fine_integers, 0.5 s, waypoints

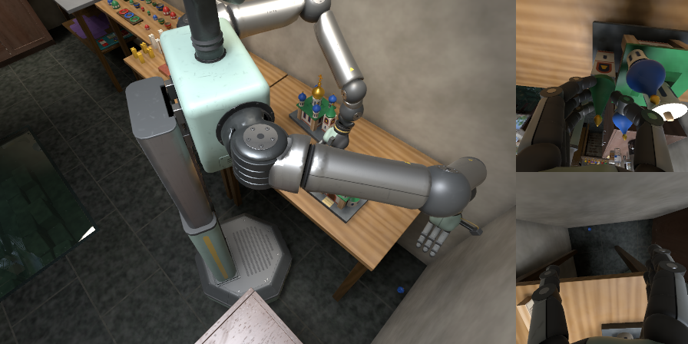R 622 -421 916, 8 -19 -98, -93 -36 -1, 126, tips 0 -76 145, 23 74 147, 0 74 147, -23 74 147. L 413 -24 951, -28 -6 -96, 38 -92 -5, 29, tips 0 22 145, 23 -17 145, 0 -25 148, -23 -17 146. Base. Camera -33 -574 1865, 16 54 -82, 93 -36 -5
62172,-42074,91566,24866,-17088,2638,12610,0,-7601,14516,2303,7440,14669,0,7422,14669,-2303,7415,14660,41286,-2353,95138,30424,6070,-4517,2896,0,2215,14477,2303,-1695,14527,0,-2451,14754,-2303,-1698,14555,0,0,0

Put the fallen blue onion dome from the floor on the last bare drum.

62173,-42093,91564,24859,-17086,2645,12610,0,-7586,14524,2303,7430,14677,0,7411,14677,-2303,7433,14675,41298,-2354,95255,30426,6070,-4516,4029,0,2952,14477,2303,-2804,14643,0,-2812,14641,-2303,-2813,14672,-10,17,-1
